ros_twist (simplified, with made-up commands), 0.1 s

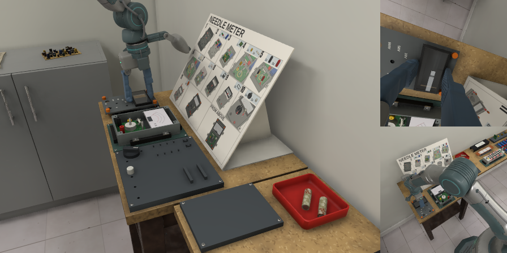R 665 86 20, 10 -2 -99, 97 -21 11, 53. Base. Camera 282 -766 431, 46 73 -50, 84 -55 -3

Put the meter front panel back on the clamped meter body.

twist: {linear: {x: -0.006, y: 0.006, z: 0.021}, angular: {x: 0.00, y: 0.00, z: 0.00}}
gripper: {position: 0.050}
cmd_vel: {linear: {x: 0.000, y: 0.000}, angular: {z: 0.00}}
